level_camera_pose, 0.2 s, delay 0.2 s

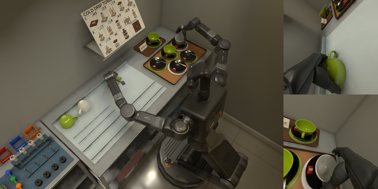R 357 1181 1481, -6 100 -5, -43 2 90, 96, tips 15 -20 119, 21 113 120, 4 113 121, -13 114 118, -28 111 98. L -229 1260 1020, -29 95 9, -29 0 -96, 94, tips 14 6 125, 21 -104 124, 4 -102 126, -12 -100 121, -28 -100 105. Base. Camera 1284, 0 81 58, 100 0 0
R589795620494600495457502590096t500500500i500500500m500500500r500500500l500500500 L443815505471595509471500404094t500500500i500500500m500500500r500500500l500500500 B500500500

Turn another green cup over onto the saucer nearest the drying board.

R583784607494597477455518588096t499496498i500502498m500503498r500503498l499503498 L447809501472595509471500404079t501476503i500514503m500512500
